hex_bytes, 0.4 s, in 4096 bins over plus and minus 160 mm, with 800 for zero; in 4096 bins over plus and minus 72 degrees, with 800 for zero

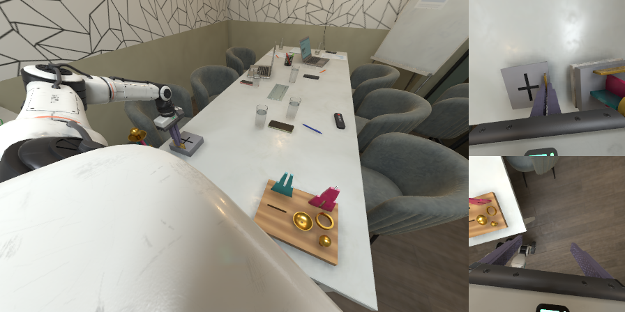R 524 254 -74, 0 100 0, 66 0 -75, 128. L -281 527 587, 0 100 0, -42 0 -91, 4. Base. Head 48 47. Camera 597, 0 73 68, 100 0 0

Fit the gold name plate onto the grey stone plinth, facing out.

8008008008008008000007FF7FE847800800800FFC800800800800800
